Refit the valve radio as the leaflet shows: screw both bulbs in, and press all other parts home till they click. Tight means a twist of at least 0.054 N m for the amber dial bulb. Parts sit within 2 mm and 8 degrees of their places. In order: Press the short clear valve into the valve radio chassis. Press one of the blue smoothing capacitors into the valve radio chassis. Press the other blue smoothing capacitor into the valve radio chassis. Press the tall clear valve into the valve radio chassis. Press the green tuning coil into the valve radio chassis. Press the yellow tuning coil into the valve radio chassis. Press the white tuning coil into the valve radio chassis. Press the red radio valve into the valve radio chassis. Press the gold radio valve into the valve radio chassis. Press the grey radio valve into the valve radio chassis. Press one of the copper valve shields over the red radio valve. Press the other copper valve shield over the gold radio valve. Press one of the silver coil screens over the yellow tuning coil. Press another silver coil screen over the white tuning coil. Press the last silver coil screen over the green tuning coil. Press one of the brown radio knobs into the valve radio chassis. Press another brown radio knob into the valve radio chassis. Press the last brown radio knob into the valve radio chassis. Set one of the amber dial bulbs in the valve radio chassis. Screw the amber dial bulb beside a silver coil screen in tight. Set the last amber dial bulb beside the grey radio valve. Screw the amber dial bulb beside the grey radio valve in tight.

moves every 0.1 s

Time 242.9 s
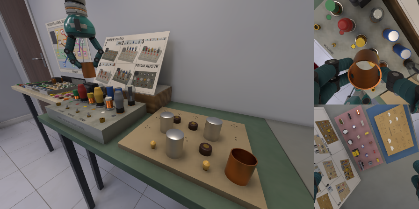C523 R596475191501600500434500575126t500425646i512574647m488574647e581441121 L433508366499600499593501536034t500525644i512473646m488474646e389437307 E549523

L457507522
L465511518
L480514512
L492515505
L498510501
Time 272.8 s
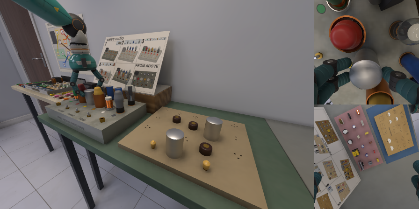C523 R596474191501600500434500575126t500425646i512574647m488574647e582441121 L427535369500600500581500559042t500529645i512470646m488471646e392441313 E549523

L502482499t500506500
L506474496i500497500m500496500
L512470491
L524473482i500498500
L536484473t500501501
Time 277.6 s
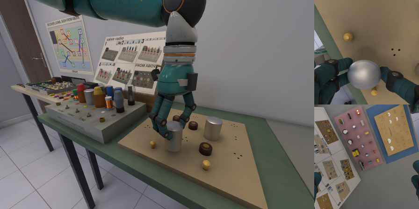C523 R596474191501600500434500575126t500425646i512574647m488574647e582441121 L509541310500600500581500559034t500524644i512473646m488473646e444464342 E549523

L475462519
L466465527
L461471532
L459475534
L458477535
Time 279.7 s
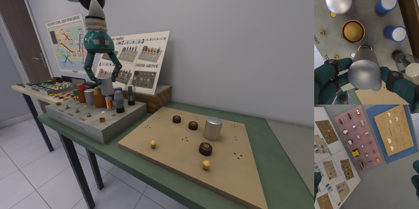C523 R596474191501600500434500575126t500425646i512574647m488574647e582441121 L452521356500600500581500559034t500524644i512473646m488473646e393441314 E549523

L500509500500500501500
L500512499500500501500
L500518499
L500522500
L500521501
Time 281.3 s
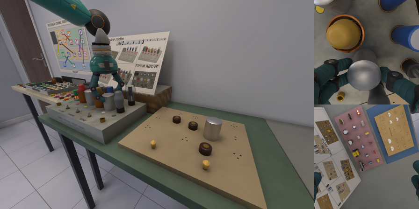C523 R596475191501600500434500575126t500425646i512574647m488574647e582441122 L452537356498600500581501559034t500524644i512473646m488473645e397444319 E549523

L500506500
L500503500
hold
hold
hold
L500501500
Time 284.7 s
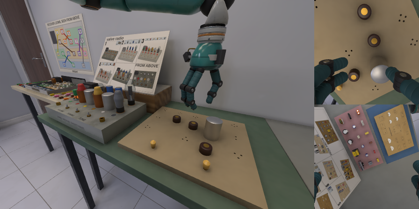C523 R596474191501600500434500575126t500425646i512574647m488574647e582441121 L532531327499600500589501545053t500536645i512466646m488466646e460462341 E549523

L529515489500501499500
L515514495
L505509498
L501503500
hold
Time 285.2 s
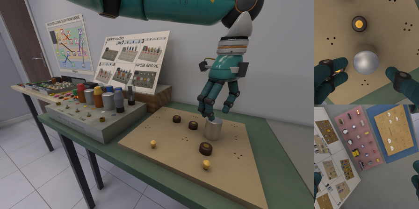C523 R596474191501600500434500575126t500425646i512574647m488574647e582441121 L541537324500600500590500544053t500536645i512466646m488466646e469466339 E549523

hold
L500503500
L500506501
L500510501
L500512501t500498500i500502500m500502500
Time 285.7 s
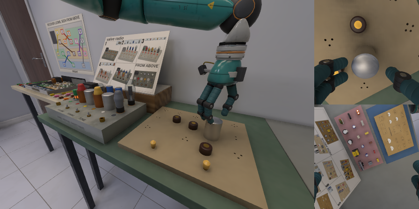C523 R596474191501600500434500575126t500425646i512574647m488574647e582441121 L541540324500600500590500544053t500536645i512466646m488466646e469467339 E549523

L500513501t500495500i500504500m500504500
L500512500t500497500i500503500m500503500
L500510499t500494500i500505500m500505500
L500508500t500485497i500512498m500512498
Lt500496500i500503500m500503500
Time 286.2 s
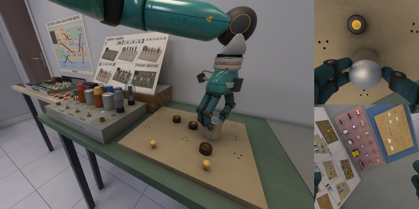C523 R596474191501600500434500575126t500425646i512574647m488574647e582441121 L541546325500600500590500544037t500527644i512472646m488473646e469470339 E549523

Lt500503501i500498501m500498501
Lt500497500i500503500m500503500
Lt500482495i500514497m500514497
Lt500470488i500524492m500524492
Lt500468486i500526491m500526491
Lt500468485i500527490m500527490
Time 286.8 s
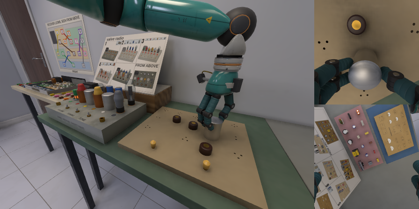C523 R596474191501600500434500575126t500425646i512574647m488574647e582441121 L541546325500600500590500544035t500525644i512474646m488473646e469470339 E549523

hold
hold
L500489500
L500476500
L500461499
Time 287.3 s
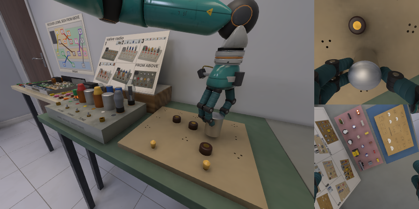C523 R596474191501600500434500575126t500425646i512574647m488574647e582441121 L541540325500600500590500544034t500525644i512474646m488473646e468468339 E549523

L498451500e496473499
L494448502500501500500
L487453505
L475462510
L464471516
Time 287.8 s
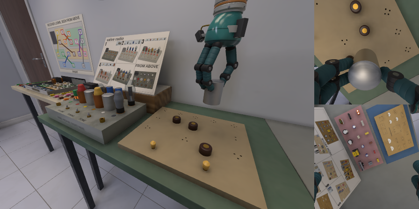C523 R596475191501600500434500575126t500425646i512574647m488574647e581441121 L535516327500600500590499543034t500525644i512474646m488473646e460455340 E549523

L454482520500501501500
L448491521
L447496522500501500500
L446498523500501500500
L446499523
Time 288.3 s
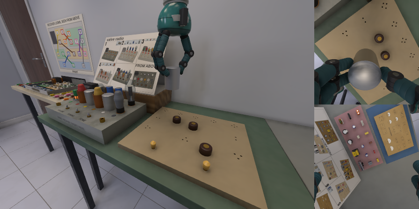C523 R596475191501600500434500575126t500425646i512574647m488574647e582441121 L507510339501600500591499542034t500525644i512474646m488473646e432451338 E549523

L446499523500501501500
L446499523500502501500
L446498523
L446498523500501500500
L446499522
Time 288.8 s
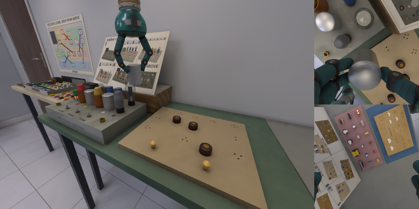C523 R596475191501600500434500575126t500425646i512574647m488574647e582441121 L477509351501600500592499539034t500525644i512474646m488473646e406445326 E549523

L445499523500501501500
L446498523e475493476
L447498523500501501500
L447499523500501500500
L446499523500501500500
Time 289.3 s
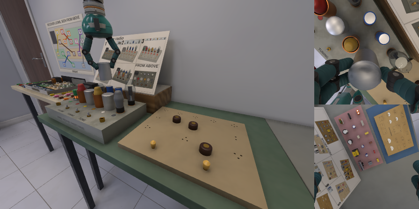C523 R596474191501600500434500575126t500425646i512574647m488574647e582441121 L450508362500600500593500538034t500525644i512474646m488473646e392441313 E549523

L446498522
L446498522500501501500
L447500523e494501493
L447503523501501500500e496503497
L449508522e499503501
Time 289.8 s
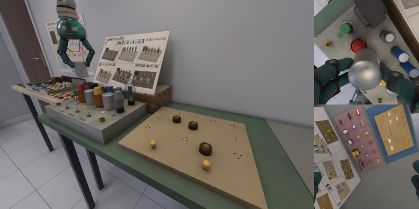C523 R596474191501600500434500575126t500425646i512574647m488574647e582441121 L417508376501600500593499536034t500525644i512474646m488473646e388440307 E549523

L457518518
L470525513500501501500
L484525507
L495519503
L499511501
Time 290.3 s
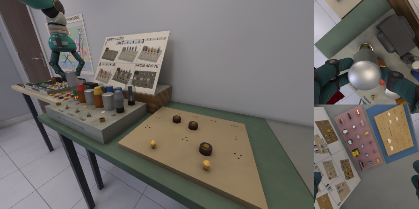C523 R596474191501600500434500575126t500425646i512574647m488574647e582441121 L403519382500600500594500535034t500525644i512474646m488473646e390442310 E549523

hold
hold
hold
L500503500
L500506500
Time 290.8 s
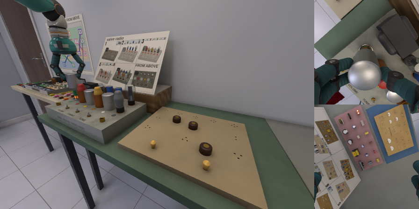C523 R596474191501600500434500575126t500425646i512574647m488574647e582441121 L402521382500600500594500535034t500525644i512474646m488473646e390442311 E549523

L500509500
L500512500
L500518499
L500522500
L500521500
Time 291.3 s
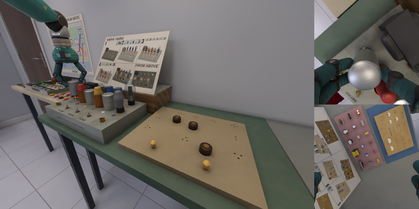C523 R596474191501600500434500575126t500425646i512574647m488574647e582441121 L402530382500600500594500535034t500525644i512474646m488473646e392443313 E549523

L501517500
L501514500
L500511500
L499508500
L500507500
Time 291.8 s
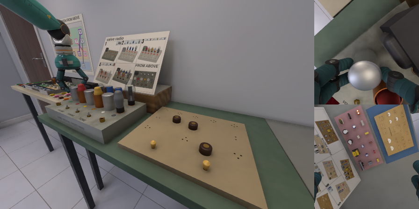C523 R596474191501600500434500575126t500425646i512574647m488574647e582441121 L402536382500600500593500536034t500525644i512474646m488474646e393444315 E549523

L500509500
L500511500
L500511500
L500511499
L500510499
L500508499
L500506500
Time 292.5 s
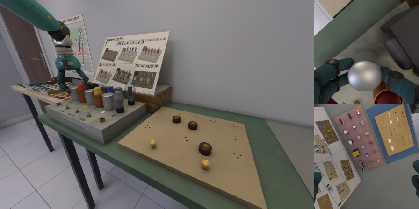C523 R596475191500600500434500575126t500425646i512574647m488574647e582441122 L402536382500600501593500536034t500525644i512474646m488474646e393444316 E549523

L500504500
hold
L500504499
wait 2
L500501499
L500499500
L500499500
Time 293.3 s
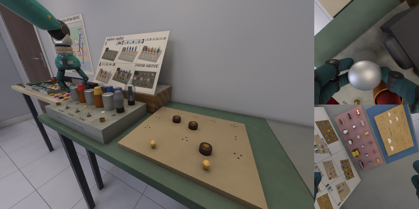C523 R596474191501600500434500575126t500425646i512574647m488574647e582441121 L402536382500600500594500535034t500525644i512474646m488474646e393444315 E549523

hold
L500499499
hold
Lt500475490i500520494m500520494
Lt500491498i500507499m500507499
L500500499t500501500i500499500m500499500
Lt500502500i500498500m500498500
L499500499t500503500i500497500m500497500
L499499500t500503500i500496500m500496500
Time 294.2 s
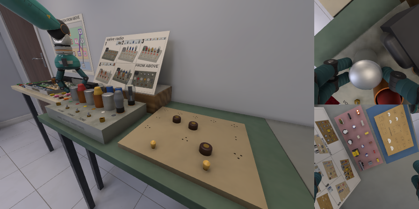C523 R596474191501600500434500575126t500425646i512574647m488574647e582441121 L402536382500600500594500535040t500529645i512471646m488471646e393444315 E549523

L499497500t500506500i500495500m500495500
L500490500t500506500
L502481500t500499501i500503500m500503500
L505470499t500492499i500507499m500506499e492497490
L511463496t500498500i500503500m500503500
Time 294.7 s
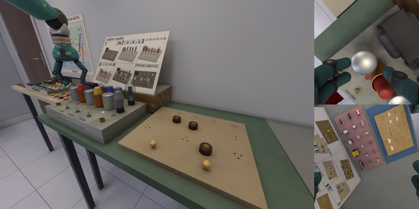C523 R596474191501600500434500575126t500425646i512574647m488574647e582441121 L404525381500600500593500536041t500529645i512472646m488471646e391443312 E549523

L523466493t500493499i500505499m500505499
L536474489t500484495i500513497m500513497
L547484486t500496500i500503500m500502500
L554493484t500505501i500497501m500497501
L557499483t500510503
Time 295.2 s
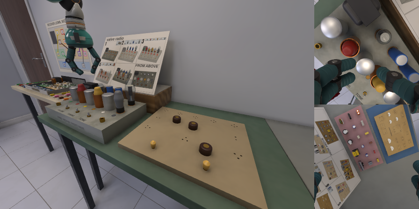C523 R596474191501600500434500575126t500425646i512574647m488574647e582441121 L428515374500600500594500535033t500525644i512475646m488475646e390441310 E549523

L557501482t500507502
L557501482
L558501483
L557501483
L557501483
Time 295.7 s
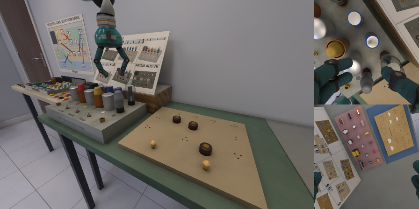C523 R596474191501600500434500575126t500425646i512574647m488574647e582441121 L459516365499600500594501535040t500529646i512472646m488472646e398443320 E549523

L558501482
L557501483
L556501483e536508522
L556502483
L558502483500500499500
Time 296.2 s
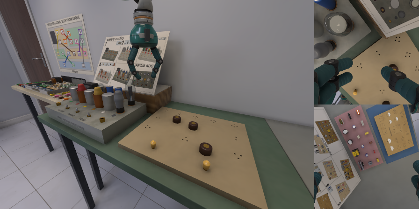C523 R596474191501600500434500575126t500425646i512574647m488574647e582441121 L491516356500600500594500535040t500529646i512472646m488472646e417449333 E549523

L556505483
L552512484
L546521486
L535533489e534514507
L522542494
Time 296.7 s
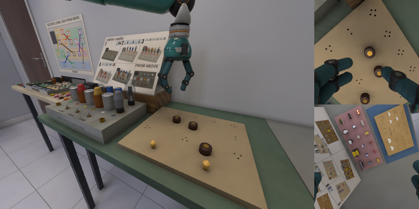C523 R596475191501600500434500575126t500425646i512574647m488574647e581441121 L515528348500600500593500536040t500529646i512472646m488472646e441456341 E549523

L510547498
L502548499
L500537500
L500524500
L500511500
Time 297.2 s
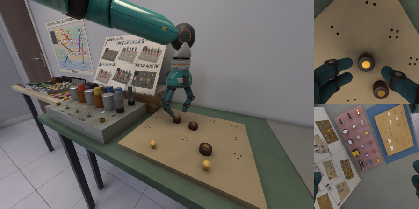C523 R596475191501600500434500575126t500425646i512574647m488574647e582441121 L517548348500600500593500536040t500529646i512472646m488472646e446466342 E549523

hold
hold
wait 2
L500504500
L501509500t500497500i500502500m500502500
L501513500t500494499i500504500m500503500
